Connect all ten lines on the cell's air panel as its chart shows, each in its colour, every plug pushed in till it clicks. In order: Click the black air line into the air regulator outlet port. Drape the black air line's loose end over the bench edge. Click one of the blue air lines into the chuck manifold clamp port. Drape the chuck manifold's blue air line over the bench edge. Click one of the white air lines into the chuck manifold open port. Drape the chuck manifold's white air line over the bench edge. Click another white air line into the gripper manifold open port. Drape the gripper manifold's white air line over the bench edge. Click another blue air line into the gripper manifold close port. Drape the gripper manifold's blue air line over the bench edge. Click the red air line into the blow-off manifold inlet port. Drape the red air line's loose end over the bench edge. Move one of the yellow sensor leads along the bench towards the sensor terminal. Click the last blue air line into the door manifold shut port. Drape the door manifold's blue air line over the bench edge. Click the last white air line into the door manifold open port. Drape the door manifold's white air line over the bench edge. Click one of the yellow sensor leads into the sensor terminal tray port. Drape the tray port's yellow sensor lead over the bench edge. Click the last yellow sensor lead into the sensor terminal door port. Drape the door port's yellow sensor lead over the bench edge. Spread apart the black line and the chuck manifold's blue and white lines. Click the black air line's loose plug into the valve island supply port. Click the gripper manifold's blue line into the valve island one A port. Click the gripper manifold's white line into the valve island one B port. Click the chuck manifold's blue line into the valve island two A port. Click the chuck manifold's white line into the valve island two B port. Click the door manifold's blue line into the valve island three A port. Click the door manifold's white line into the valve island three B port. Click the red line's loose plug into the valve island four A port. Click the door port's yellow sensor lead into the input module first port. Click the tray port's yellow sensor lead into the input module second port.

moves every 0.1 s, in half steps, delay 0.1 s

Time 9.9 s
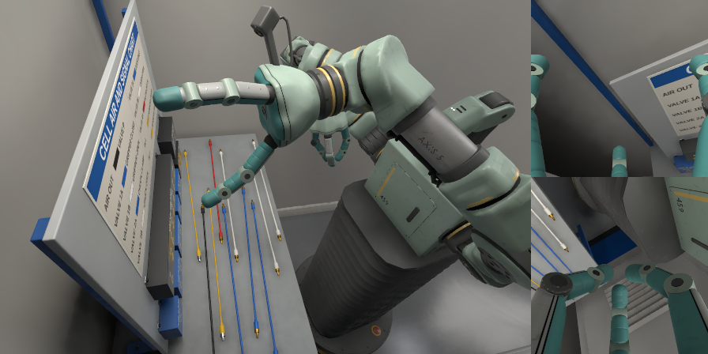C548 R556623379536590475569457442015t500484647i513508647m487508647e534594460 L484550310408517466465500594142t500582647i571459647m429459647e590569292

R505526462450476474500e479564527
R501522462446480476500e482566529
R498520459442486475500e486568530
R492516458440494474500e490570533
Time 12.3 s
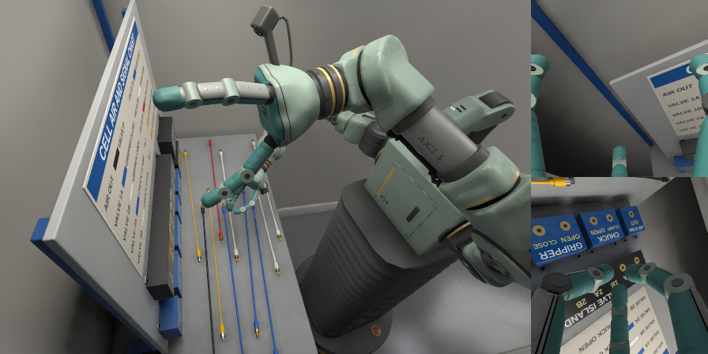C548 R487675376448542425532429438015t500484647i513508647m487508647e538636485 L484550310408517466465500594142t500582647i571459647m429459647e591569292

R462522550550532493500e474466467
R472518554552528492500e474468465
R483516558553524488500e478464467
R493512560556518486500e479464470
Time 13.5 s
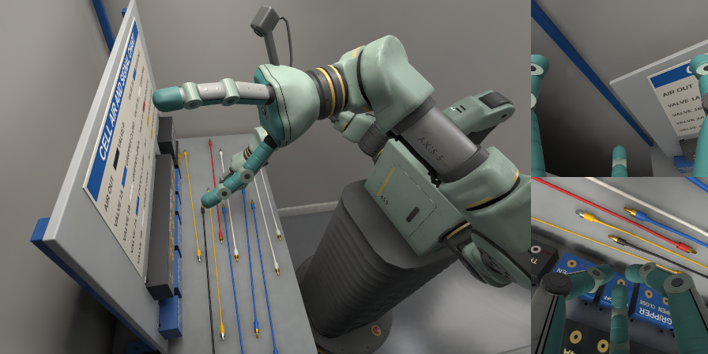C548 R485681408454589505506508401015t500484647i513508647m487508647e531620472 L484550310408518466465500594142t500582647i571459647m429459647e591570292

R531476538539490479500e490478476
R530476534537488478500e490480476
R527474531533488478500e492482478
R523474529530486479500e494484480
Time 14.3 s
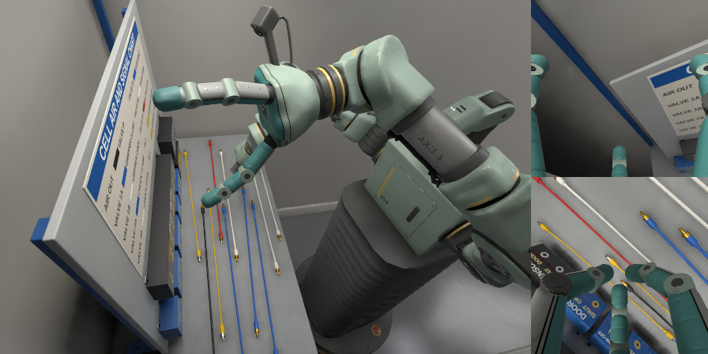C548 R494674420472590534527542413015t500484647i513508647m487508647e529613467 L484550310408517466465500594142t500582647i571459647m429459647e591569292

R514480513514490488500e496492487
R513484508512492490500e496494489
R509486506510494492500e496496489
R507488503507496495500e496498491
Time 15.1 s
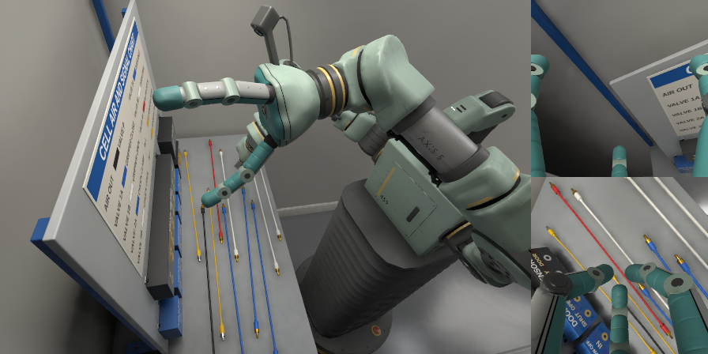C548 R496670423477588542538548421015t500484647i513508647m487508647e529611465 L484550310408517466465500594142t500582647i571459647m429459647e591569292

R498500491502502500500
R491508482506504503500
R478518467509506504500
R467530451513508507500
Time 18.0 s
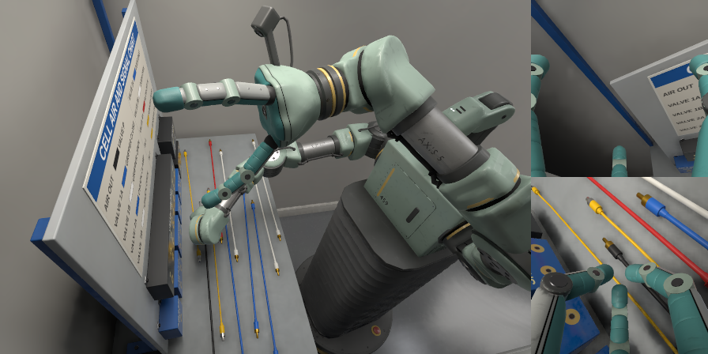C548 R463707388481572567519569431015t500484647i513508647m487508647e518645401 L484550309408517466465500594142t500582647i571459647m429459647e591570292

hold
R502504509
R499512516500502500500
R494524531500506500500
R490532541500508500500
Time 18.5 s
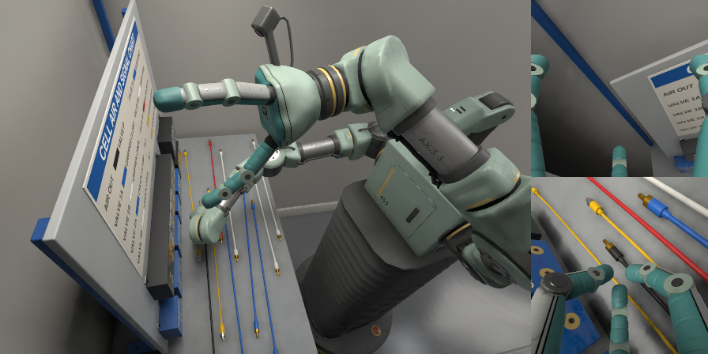C548 R462710390482572567519569431015t500484647i513508647m487508647e518647402 L485550309408517466465500594142t500582647i571459647m429459647e591569292

R490538541500508500500
R492538533500508500500
R496532520
R500520510
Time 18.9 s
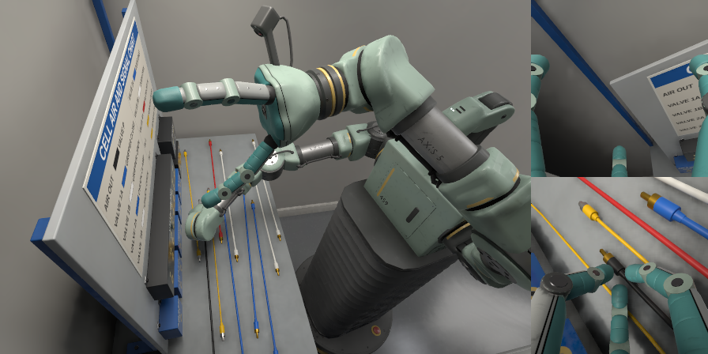C548 R460717396486572568515570430015t500484647i513508647m487508647e518652402 L484550310408518466465500594142t500582647i571459647m429459647e591570292

R506510503
hold
Rm499503501
Ri501504501
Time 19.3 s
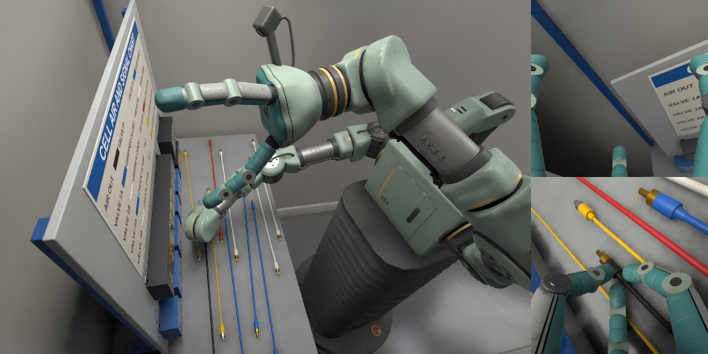C548 R460717396485572568515570430013t500484647i513505646m487505646e519653402 L485550309408517466465500594142t500582647i571459647m429459647e591570292

Rm499504501
Ri501505501m499505501
Rt500505500i497501501m504501501
R506504503i497500501
R506506503t500505500i496500501m504500501
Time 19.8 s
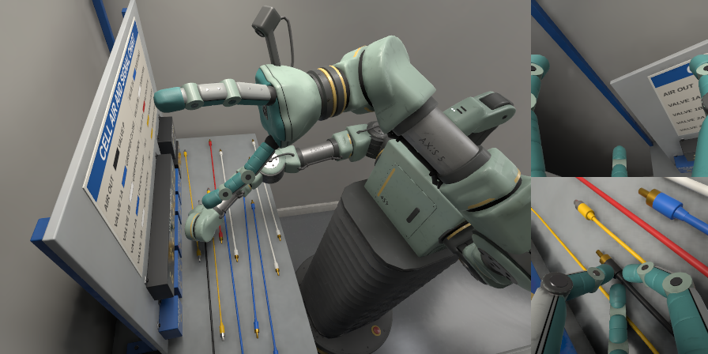C548 R460718396486572568515570430010t500487647i512505646m488505646e519653402 L485550309408517466465500594142t500582647i571459647m429459647e591570292

R506508503t500499500i500502501m504500501
R506512503m502500500
R506514503t500508496i492498496m508498496
R505514505m507499496
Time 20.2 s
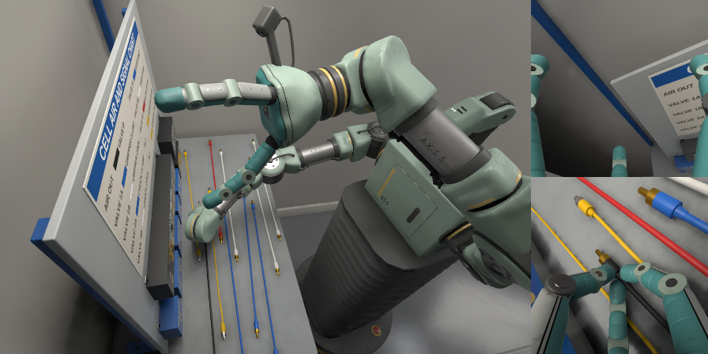C548 R460718396485572568515570430007t500485647i511502646m491502646e519654401 L485550309408517466465500594142t500582647i571459647m429459647e591570292

hold
hold
hold
hold
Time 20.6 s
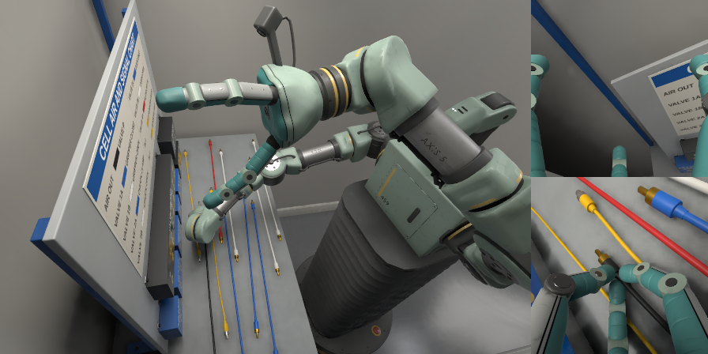C548 R460718396485571569515570430006t500486647i511502646m491502646e519654400 L485550309408517466465500594142t500582647i571459647m429459647e590570292

hold
hold
hold
R505506505498500500500
R505500505
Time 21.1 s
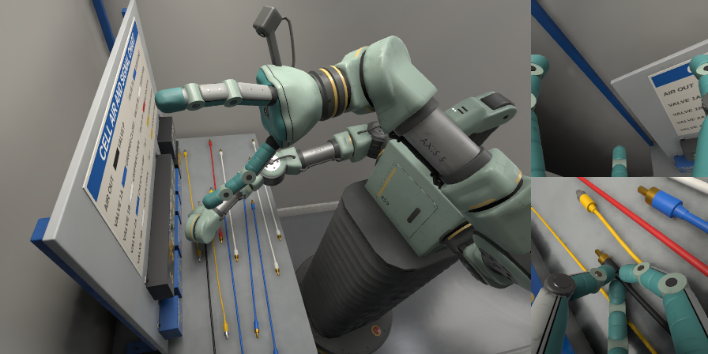C548 R460718396485571569515570431006t500486647i511502646m491502646e519654400 L485550309408517466465500594142t500582647i571459647m429459647e590570292

R505486505
R505468505
R507442505498494500500
R509420508500488500500
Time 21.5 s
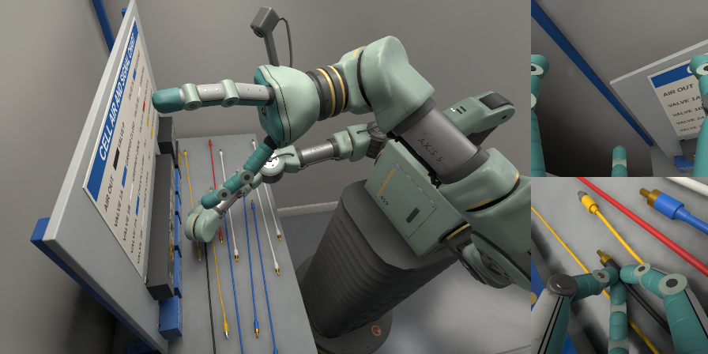C548 R460716397485572568515570430003t500492645i510504646m491503646e518651404 L484550309408518466465500594142t500582647i571459647m429459647e591570292

R512402514502478502500
R512390521502472502500
R513380527502462502500
R513374529502458502500
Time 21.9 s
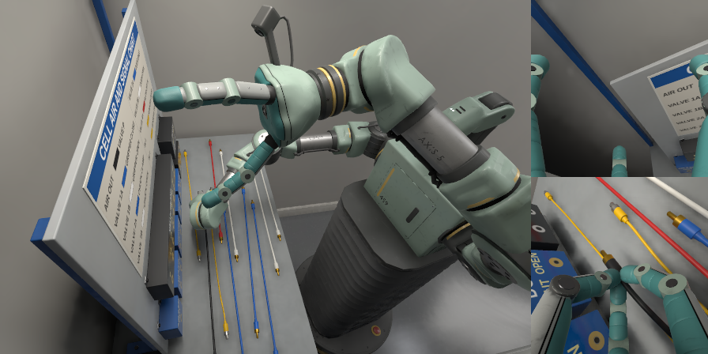C548 R461699399475571566524570433002t500493644i510504646m491503646e515637418 L485550310408517466465500594142t500582647i571459647m429459647e591569292

R513372531502454502500
R513370531502454502500
R513370531502454502500
R513370531504454503500
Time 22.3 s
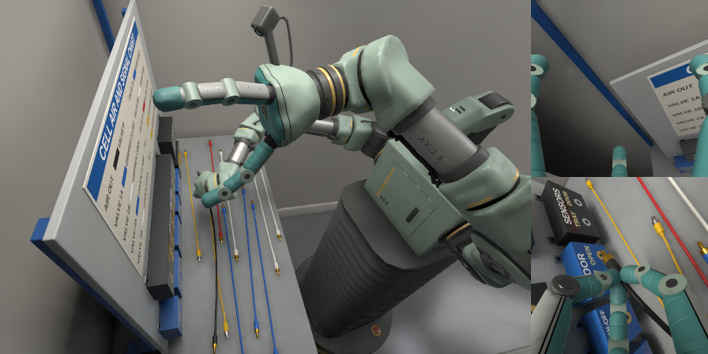C548 R462678404457570557540571442002t500493644i510504646m491503646e517623436 L484550310408517466465500594142t500582647i571459647m429459647e591570292

R511368529504454503500
R512368525504454503500
R510366520502454502500
R511364516502454502500
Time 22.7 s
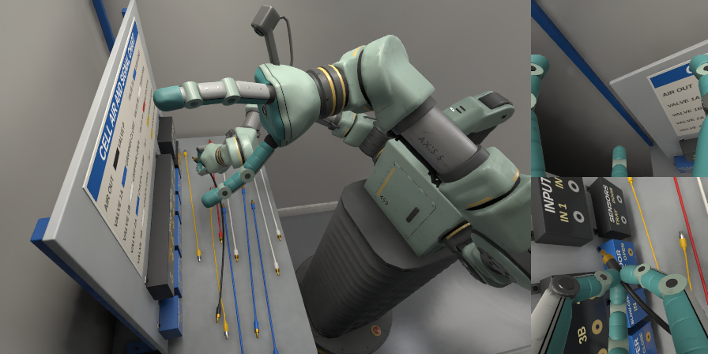C548 R463655409441568543553573457002t500493644i510504646m491503646e522615451 L484550310408517466465500594142t500582647i571459647m429459647e591570292

R510362512500454502500
R510362510500454502500
R510362510500454502500
R511364508502454502500
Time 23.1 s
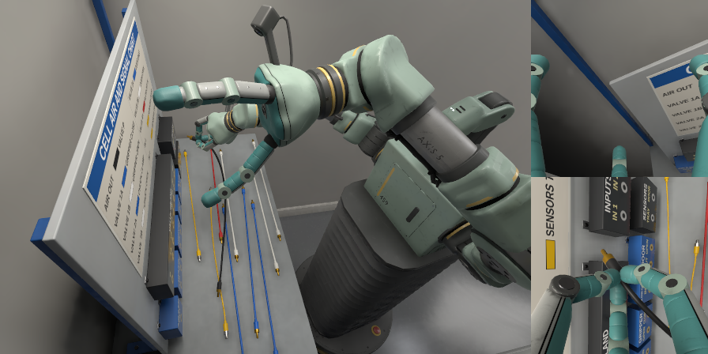C548 R464632411431568525562573473002t500493644i510504646m491503646e527610460 L484550310408517466465500594142t500582647i571459647m429459647e591570292

R513376498502454502500
R513394484502458502500
R518428459500462502500
R521460433502468502500
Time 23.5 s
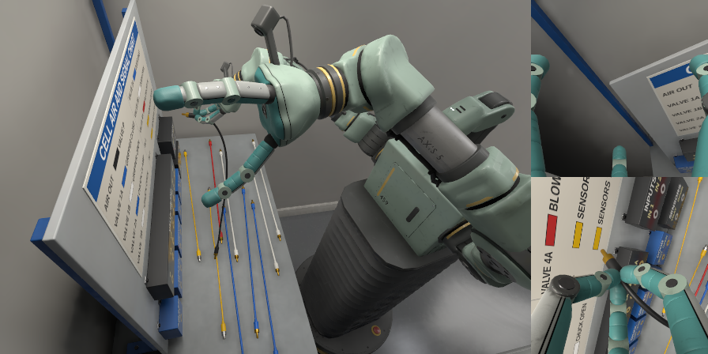C548 R465612410426567507566574490002t500493644i510504646m491503646e529606462 L484550310408517466465500594142t500582647i571459647m429459647e591570292

R526494405502472500500
R529518389502476500500
R531530378500478498500
R532536376500480498500
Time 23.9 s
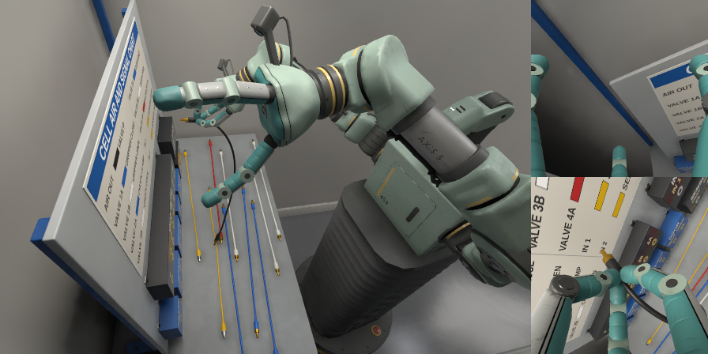C548 R469611393426567495567574502002t500493644i510504646m491503646e526606454 L484550310408518466465500594142t500582647i571459647m429459647e591570292

R531540378502482498500
R532546382502484500500
R531556388500486500500
R531566392500490500500e472536423
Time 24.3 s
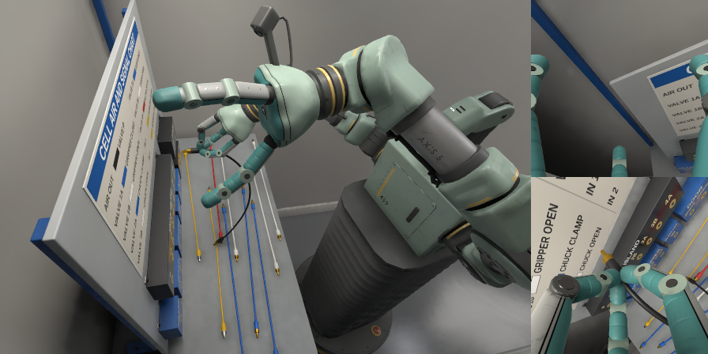C548 R474619372427568488567574510002t500493644i510504646m491503646e522607442 L484550310408517466465500594142t500582647i571459647m429459647e591570292

R527578399
R526586403
R526592407498498502500
R528592408
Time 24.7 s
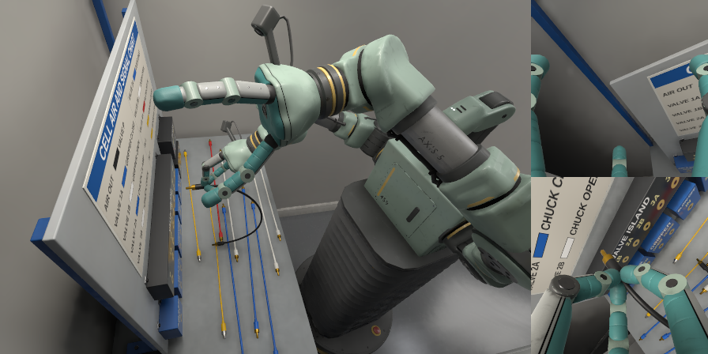C548 R478633355428568485567574512002t500493644i510504646m491503646e518613429 L484550310408518466465500594142t500582647i571459647m429459647e591569292

R527592409
R525592409
R525594413
R524594415500500502500
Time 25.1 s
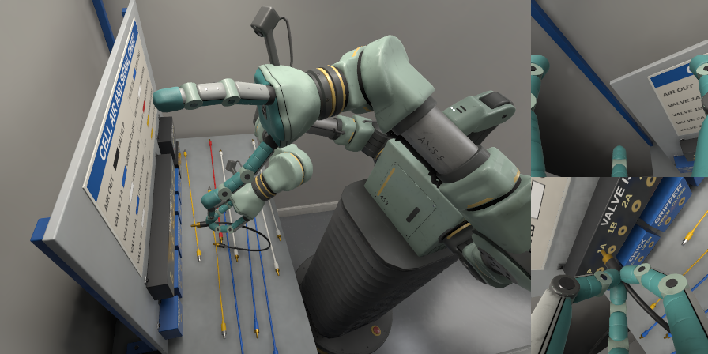C548 R482649339428567484566574512002t500493644i510504646m491503646e516622415 L484550310408517466465500594142t500582647i571459647m429459647e591569292

R521594421
R518594426
R514596437
R510596445
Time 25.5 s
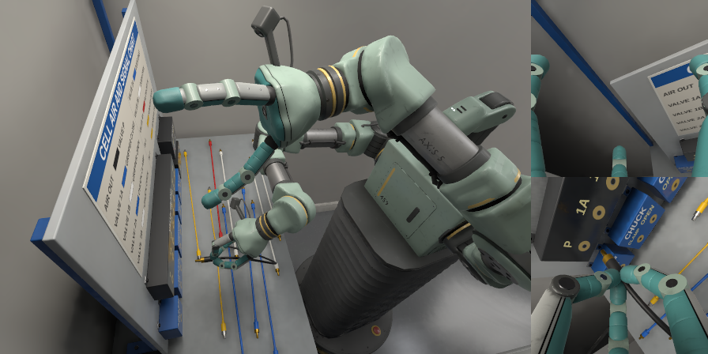C548 R485666325427567485566575512002t500493644i510504646m491503646e517632402 L484550309408518466465500594142t500582647i571459647m429459647e591569292

R510596449502498502500
R507594450
R507592452
R502586458500498500500
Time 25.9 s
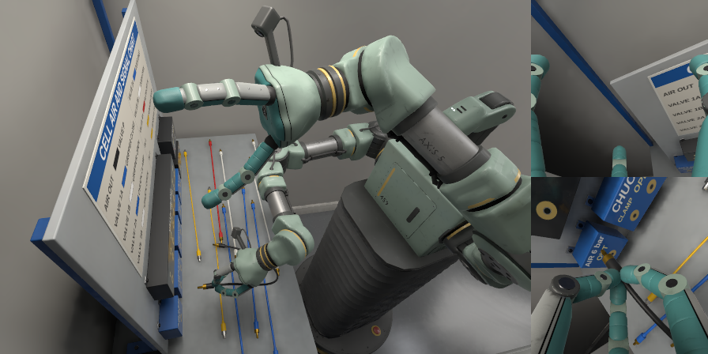C548 R486683315427566485565575513002t500493644i510504646m491503646e520644393 L485550309408518466465500594142t500582647i571459647m429459647e591569292

R495576464
R485564473
R479548482
R477534492
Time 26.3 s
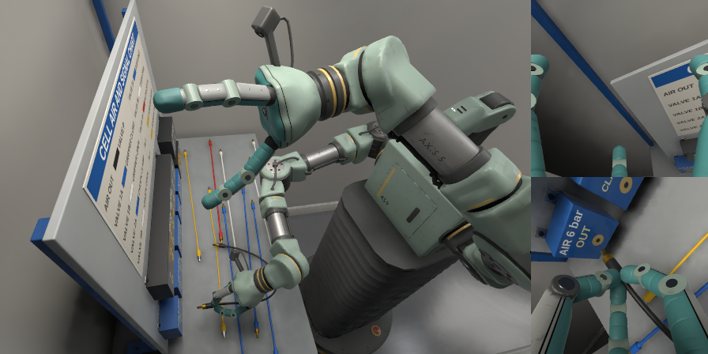C548 R484697309427566485565575514002t500493644i510504646m491503646e523652387 L485550309408518466465500594142t500582647i571459647m429459647e591569292

R482520497
R488510500
R494502501
hold
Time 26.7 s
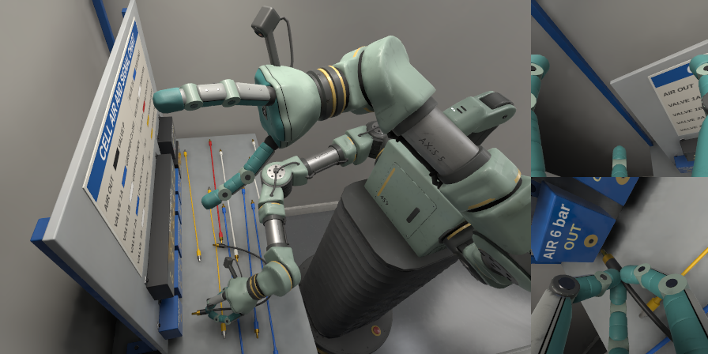C548 R481701308427566484565575514002t500493644i510504646m491503646e524654387 L484550309408518466465500594142t500582647i571459647m429459647e591569292

hold
hold
hold
hold
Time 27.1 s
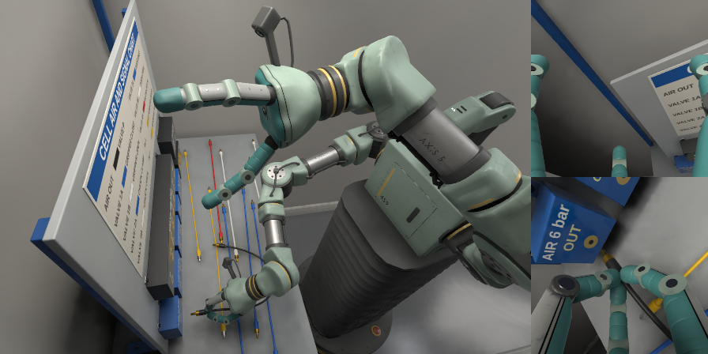C548 R480701308427566484565575514002t500493644i510504646m491503646e524654387 L485550309408517466465500594142t500582647i571459647m429459647e591569292

hold
R500498502
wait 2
R504496503
hold
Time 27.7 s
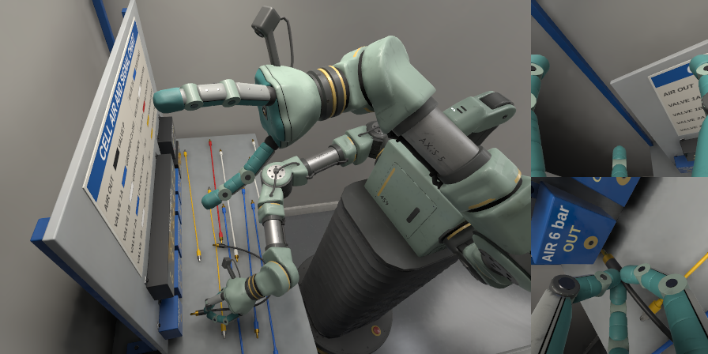C548 R480701308427566484565575514002t500493644i510504646m491503646e524654387 L485550309408517466465500594142t500582647i571459647m429459647e591569292

R502496502
R498496502500498502500
R494496499499496504500
R486498497501494506500
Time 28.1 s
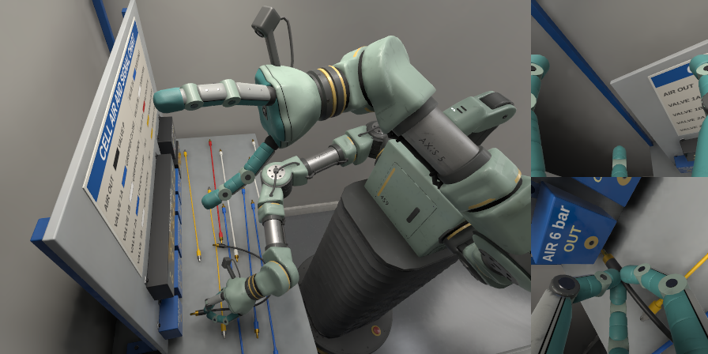C548 R479701308426566484564575514002t500493644i510504646m491503646e524654387 L485550309408517466465500594142t500582647i571459647m429459647e591569292

R482498497499492506500
R482500497499492506500
R488498498
R494498499499496504500
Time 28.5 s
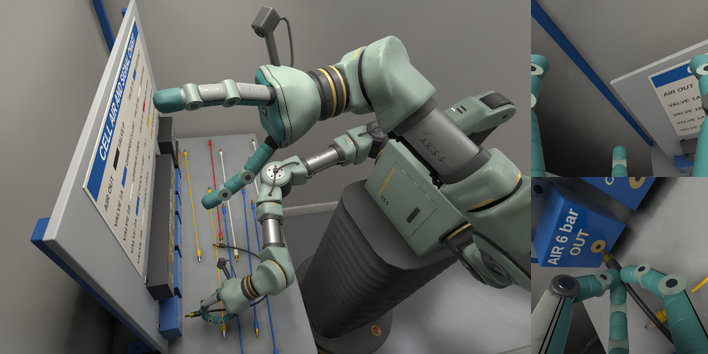C548 R476702307425563480561577517002t500493644i510504646m491503646e523654388 L484550309408517466465500594142t500582647i571459647m429459647e591569292

hold
hold
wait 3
R498496502
R494496501
